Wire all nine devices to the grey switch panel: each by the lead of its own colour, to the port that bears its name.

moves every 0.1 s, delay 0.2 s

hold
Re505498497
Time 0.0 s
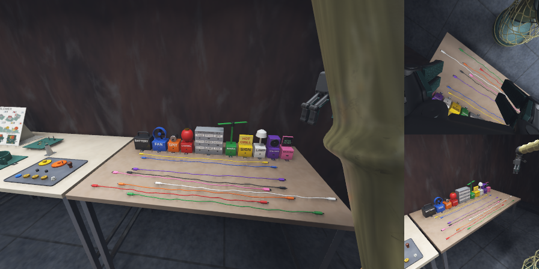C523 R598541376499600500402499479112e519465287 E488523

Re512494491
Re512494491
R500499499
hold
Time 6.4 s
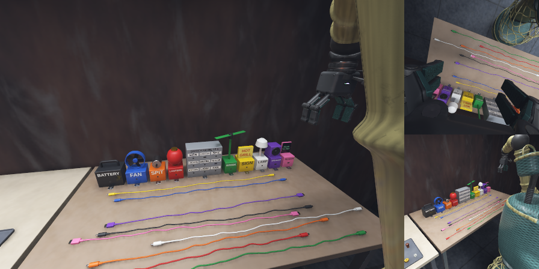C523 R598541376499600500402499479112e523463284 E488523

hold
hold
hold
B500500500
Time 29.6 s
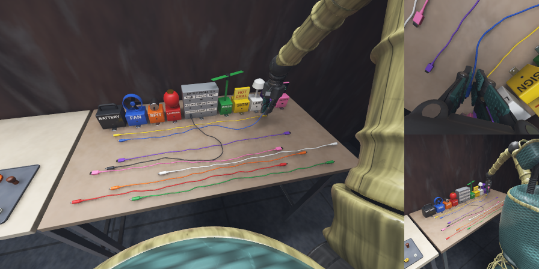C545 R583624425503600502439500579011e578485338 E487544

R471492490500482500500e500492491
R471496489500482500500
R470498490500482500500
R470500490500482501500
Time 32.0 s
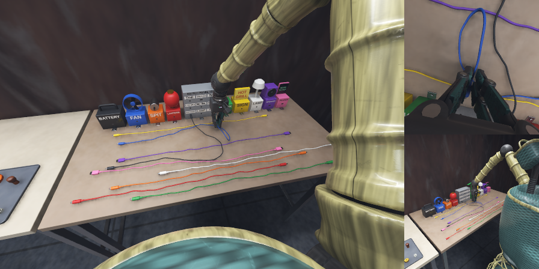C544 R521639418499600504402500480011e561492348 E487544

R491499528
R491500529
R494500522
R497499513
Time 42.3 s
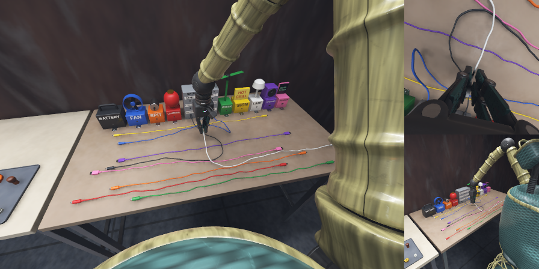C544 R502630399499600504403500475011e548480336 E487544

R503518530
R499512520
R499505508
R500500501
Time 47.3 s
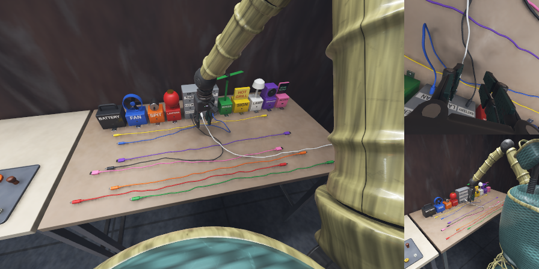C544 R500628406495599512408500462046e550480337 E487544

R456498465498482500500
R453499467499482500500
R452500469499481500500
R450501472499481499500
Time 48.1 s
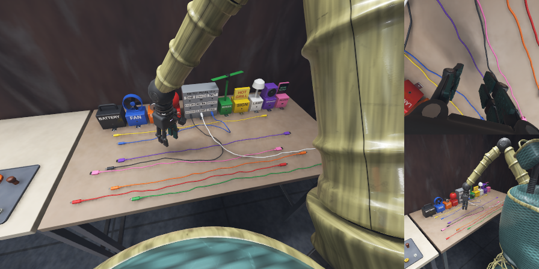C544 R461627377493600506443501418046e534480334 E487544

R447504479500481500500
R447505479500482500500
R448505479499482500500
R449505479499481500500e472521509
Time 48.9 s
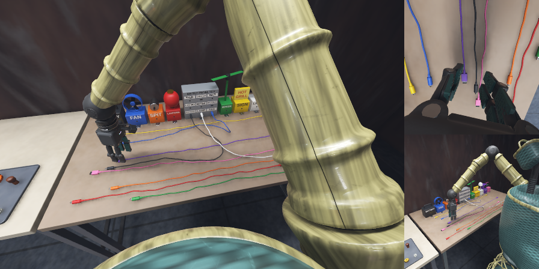C545 R416631359494600501495500400046e508495340 E487544

R468503487500493500500
R484501493
hold
hold
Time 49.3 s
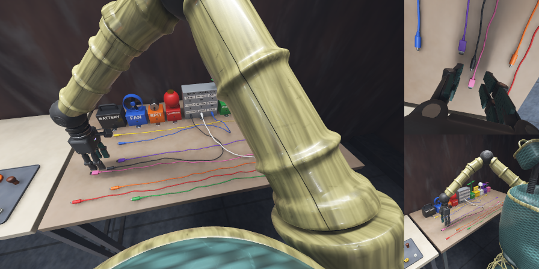C544 R398632352495600499514500401046e495503340 E487544

R501500500500500501500
hold
R500500500
R499502500500500500483
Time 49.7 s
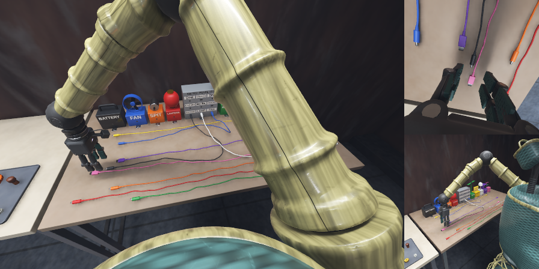C544 R396632351494600499514500401046e495503340 E487544

R494511498
R491520495
R491523495e486514501
R494520497e489512501
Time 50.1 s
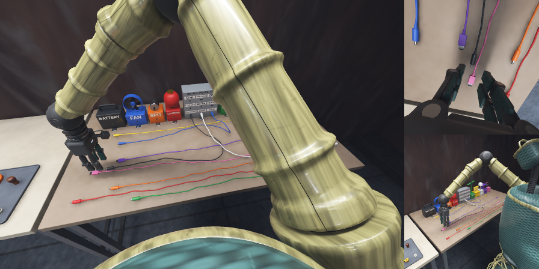C544 R395634351494600499514500401029e493504340 E487544

R497515499e492508501
R499510499e495505501
R500504500e499502500
R503501500e502499500
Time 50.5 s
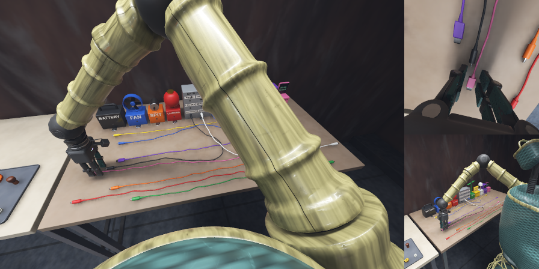C545 R393643349494600499514500401029e488509340 E487544

R510501501e506496501
R513501502e507495502
R509501501e505497502
Re501500501
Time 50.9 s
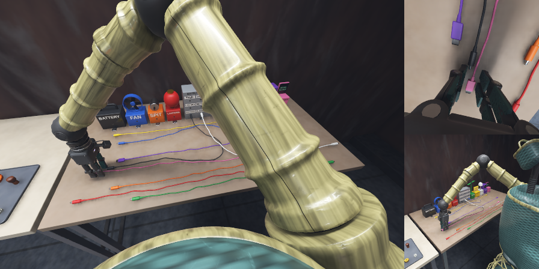C544 R394644349494600499514500401029e489509341 E487544

hold
hold
R500501500500500500490
R500501500500500500490
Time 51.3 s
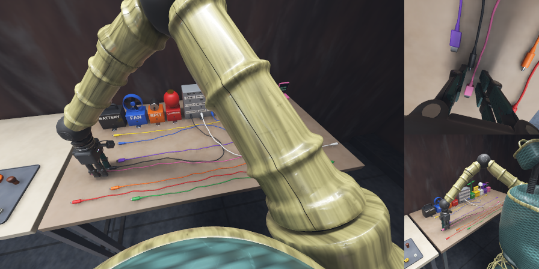C544 R397645350494600499514500401029e490508341 E487544

R500501500500500500471
hold
hold
hold
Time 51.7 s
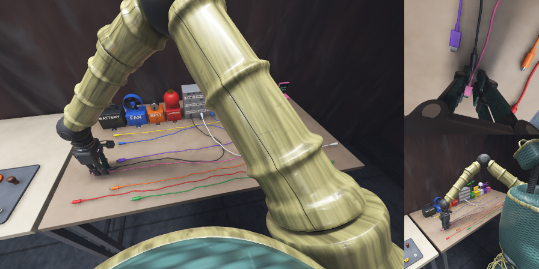C544 R397645350494600499514500401016e490508341 E487544

R501497501500501500500
R507485504500503500500
R514473509500506500500
R524467514500511500500
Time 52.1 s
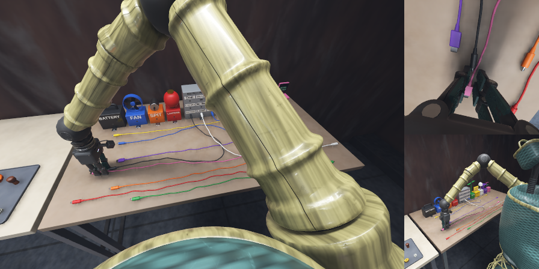C544 R397644350494600499514500401016e490508341 E487544

R531466518500516500500e532472495
R534467521500518500500e534473495
R535470522500518499500
R536473522500518499500
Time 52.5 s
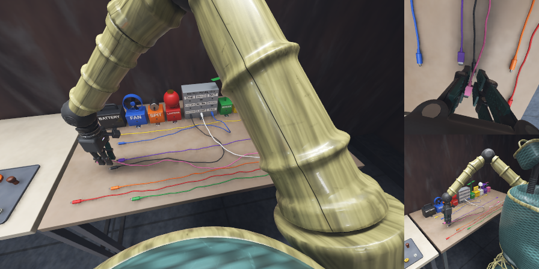C544 R406631356493600501498501400016e501497339 E487544

R539476522500518500500
R541480521500518500500
R543483522500518499500
R544487522500518499500e529485494
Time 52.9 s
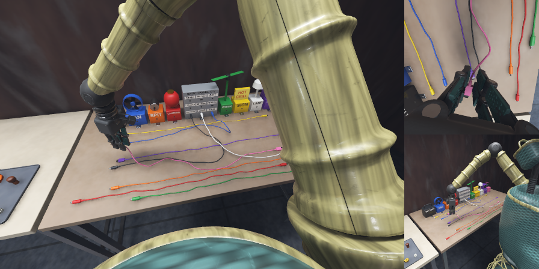C544 R422619365494600503471501404016e515486335 E487544

R545491521500518499500
R547495521500518500500
R547498519500518500500
R546499519500518499500
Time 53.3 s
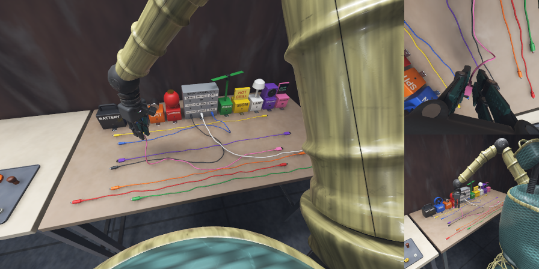C544 R442614374495600504446500416016e528479332 E487544

R547501519500518499500
R547503519500518500500e521495496
R547504518500518500500e520496497
R548504518500518499500e517496496
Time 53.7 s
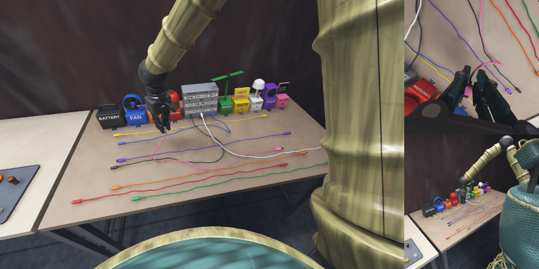C544 R463613383496600505425500434016e538475329 E487544

R548503518500518499500e515496496
R547504518500518499500e514497497
R547504519500518499500e514498499
R547505520501515499500
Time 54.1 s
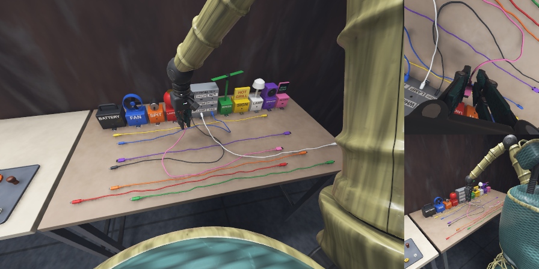C544 R483615390497600506410499457016e546473327 E487544

R546506521501511499500
R544507523500506500500
R541510527500502500500
R536514531
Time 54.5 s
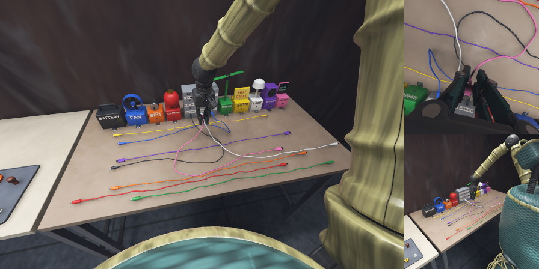C544 R504617399498600506402500479016e554474328 E487544

R526517531e515519521
R513517529e506519522
R503514523e498516518
R499507512e496508509
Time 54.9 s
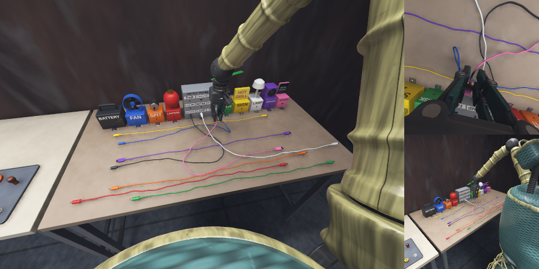C544 R520623412498600506402499481016e564480336 E487544

Re498502502
R499499499
hold
hold
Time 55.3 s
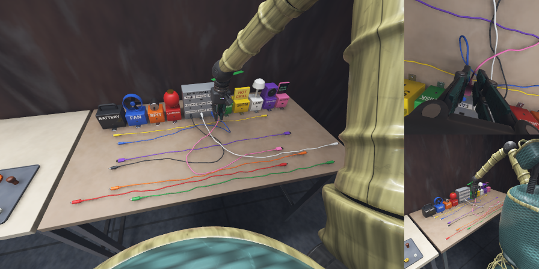C545 R521627418499600506402500481016e564485341 E487544

hold
R494499515
R489499530
R490501531
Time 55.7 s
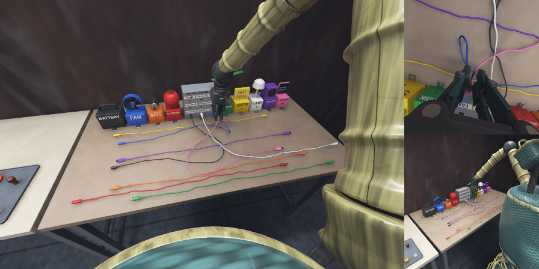C545 R521627418499600506402500480016e564485341 E487544

R494501522
R497499512
R498498506
R500500504
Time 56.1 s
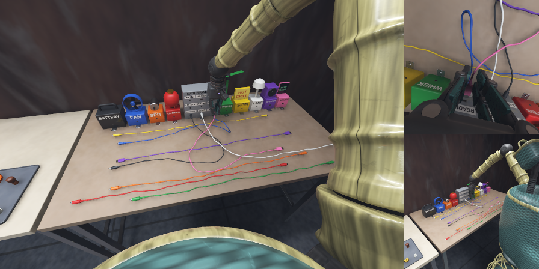C545 R517627429499600506402500480016e561490346 E487544

R502500503
R501500503
R499500503501500500500
R498500504504500500500
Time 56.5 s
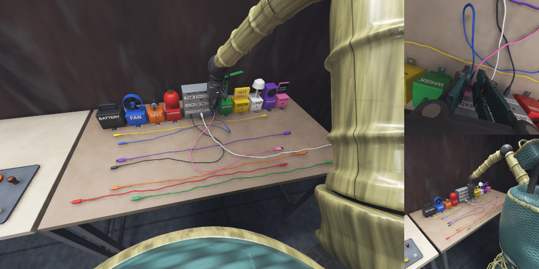C544 R517627432498600506402500480016e561492348 E487544

R497500506506500501500
R497499508506500501500
R497499510505500501500
R498498508
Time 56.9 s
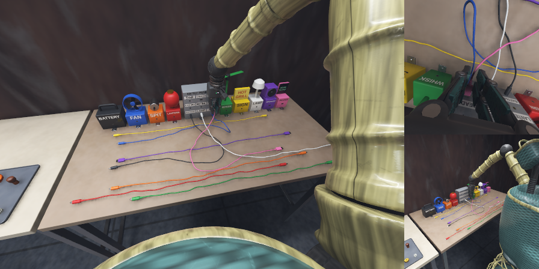C544 R517627433498600509402500481016e560491347 E487544

hold
R498499508
hold
R498499507
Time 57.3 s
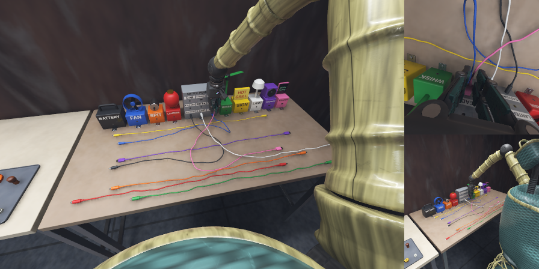C544 R517627434498599511402500481016e559491348 E487544

R499499502e503498498
R500499498
R500499497
hold
hold
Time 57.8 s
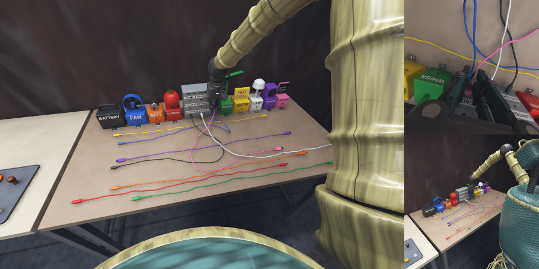C545 R517627433498599513402500481016e560490346 E487544

R500499499
hold
hold
R500499499
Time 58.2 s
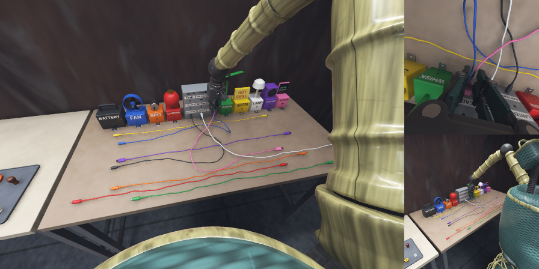C545 R517627433497599514402500481016e560490346 E487544

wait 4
R500499499500500500530
hold
hold
R499499499
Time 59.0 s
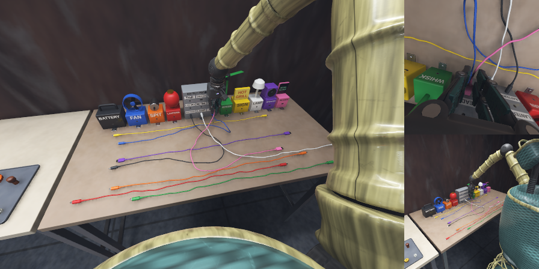C545 R517627433497599514402500480019e560490346 E487544

R500497498
R501489492
R503482484500501500500
R505480473500506500500
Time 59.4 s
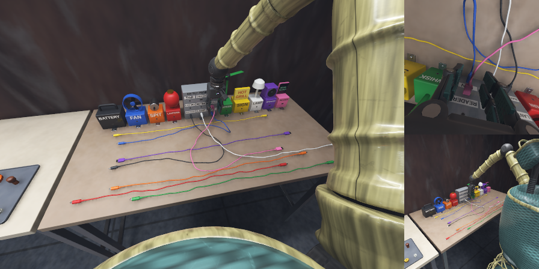C545 R517627432497599514402500480046e560490346 E487544

R507483466499512500500
R510489464499516500500
R514495464498518500500
R519499465498518500500
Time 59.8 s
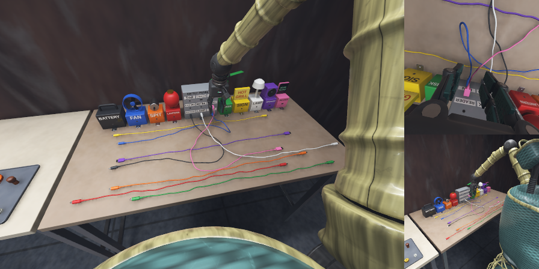C544 R519619422498599514401500489046e560480336 E487544

R523502467498518500500e495485480
R524504469498518500500e496488483
R525505471498518500500e496490485
R527506473498519500500e496491487
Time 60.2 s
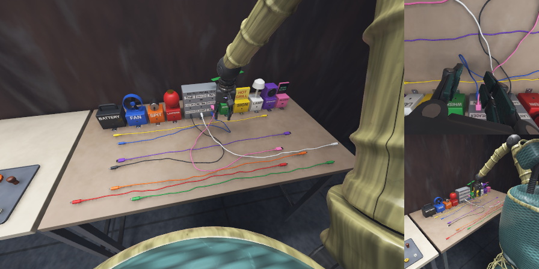C544 R527619407501599512401499517046e556472326 E487544

R528507473498518500500e497493489
R528507473499518500500e498493489
R528507473498518500500e499494490
R528507473498518500500e500495492
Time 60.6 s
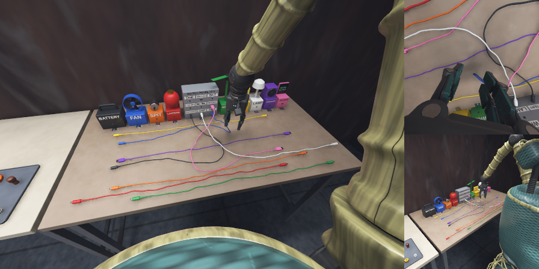C544 R538621395503600509410499543046e555468320 E487544

R528507474499518500500e501496492
R528507474499519500500
R528507473499518500500
R527507473499518501500
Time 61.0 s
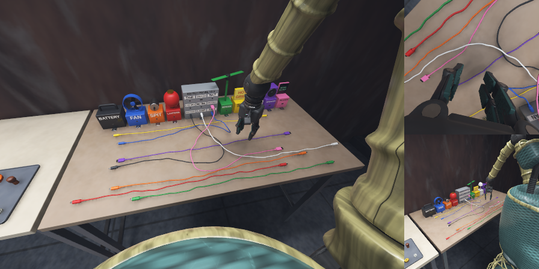C545 R551625383505600506425499566046e555466316 E487544

R527507474499518501500
R528507474499518501500
R528508473499518501500
R528508473499518500500
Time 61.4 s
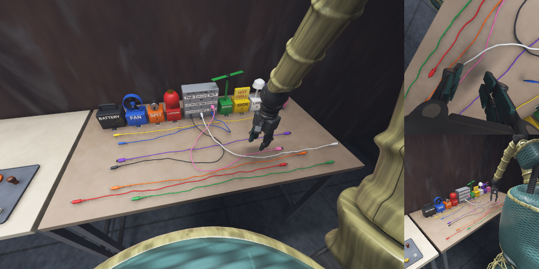C544 R563628371504600504447499585046e558464313 E487544

R527507474499517500500
R526506475499514501500
R523506479499510500500
R513504487500505500500
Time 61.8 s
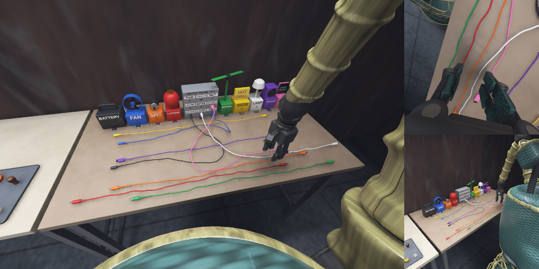C545 R575631359503600502471499596046e563464311 E487544

hold
R499499500
R500499500499500499500
hold
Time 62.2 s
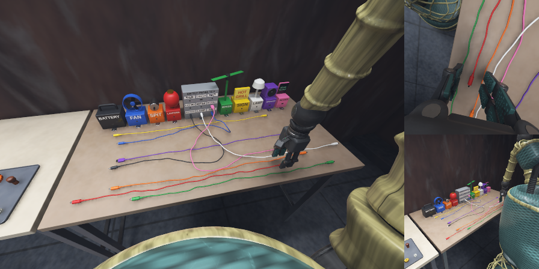C545 R581633353502600501480499598046e568464310 E487544

hold
R499510502500500500478
R500521503500501500500
R500525504
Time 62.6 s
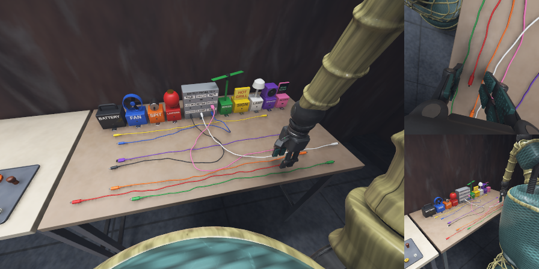C545 R581633353503600500481500598046e566464311 E487544

R500521503
R499515501
R499510500
R500506500
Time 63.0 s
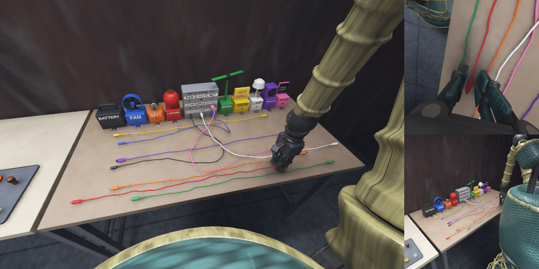C545 R581643355503600500481500598024e568470321 E487544

hold
hold
R500502500500501500490
R500502500500501499490
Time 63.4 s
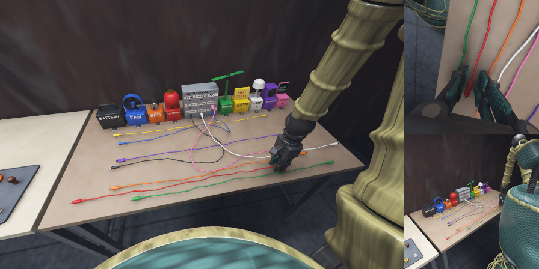C544 R581645355503600501481500598024e569472324 E487544

R500502500500500499490
R499501500500500499486
hold
hold
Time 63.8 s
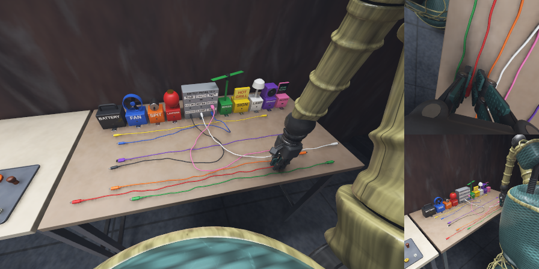C544 R581645355503600500482500598012e569472324 E487544

R497494502500498500500
R493481506500495500500
R487472511500491500500e494483475
R482470516500485500500e496484476
